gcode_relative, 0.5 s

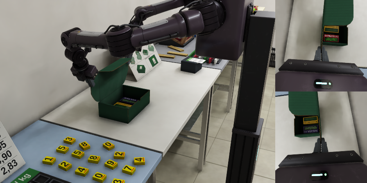R 584 -160 198, 2 52 -86, 100 -2 1, 2. L 587 195 198, 0 -52 -86, -100 0 -1, 2. Base. Camera -213 1346 783, 40 -82 -41, -90 -44 0

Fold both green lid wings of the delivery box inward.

T1 G91 G1 X-12.5 Y9.2 Z-0.5 A0.9 B-1.5 C-27.8 S4.3
T2 G91 G1 X-14.0 Y-9.1 Z0.6 A-1.1 B-1.6 C27.7 S3.8
